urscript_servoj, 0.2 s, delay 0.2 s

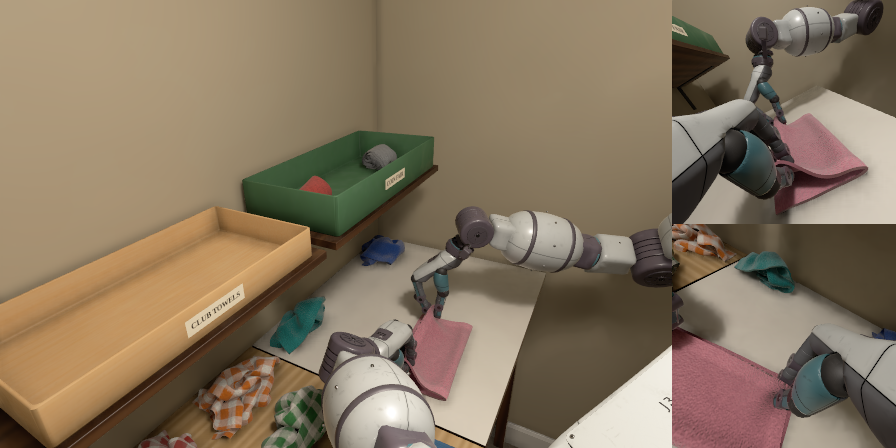R joints 25 27 -30 104 29 -77 28, 603 -114 826, -20 13 -97, 97 18 -18, 0, tips 22 48 154, 30 67 156, 6 64 154. L joints 43 47 -62 89 120 -46 -77, 566 101 825, -3 -43 -90, -15 90 -42, 0, tips 22 -49 152, 30 -68 154, 6 -67 153. Torso joints 568. Base. Camera 200 774 1518, 57 -71 -41, -79 -61 -5
servoj([0.4333, 0.4677, -0.5250, 1.8109, 0.5140, -1.3420, 0.4803]) # right
rq_move(255) # right
set_thumb([0.022, 0.048, 0.154]) # right
set_index([0.030, 0.067, 0.156]) # right
set_middle([0.006, 0.064, 0.154]) # right
servoj([0.7512, 0.8140, -1.0840, 1.5535, 2.1000, -0.8068, -1.3480]) # left
rq_move(255) # left
set_thumb([0.022, -0.049, 0.152]) # left
set_index([0.030, -0.068, 0.154]) # left
set_middle([0.006, -0.067, 0.153]) # left
set_torso([0.568])
set_base([0.000, 0.000, 0.0000])

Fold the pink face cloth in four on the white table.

servoj([0.4454, 0.4558, -0.5411, 1.7787, 0.4861, -1.3321, 0.4742]) # right
set_thumb([0.023, 0.065, 0.149]) # right
set_index([0.029, 0.054, 0.151]) # right
set_middle([0.006, 0.060, 0.152]) # right
servoj([0.7516, 0.7930, -1.0733, 1.5076, 2.1159, -0.8403, -1.3783]) # left
set_thumb([0.023, -0.057, 0.149]) # left
set_index([0.030, -0.060, 0.151]) # left
set_middle([0.006, -0.067, 0.152]) # left
set_base([0.000, 0.000, 0.0001])
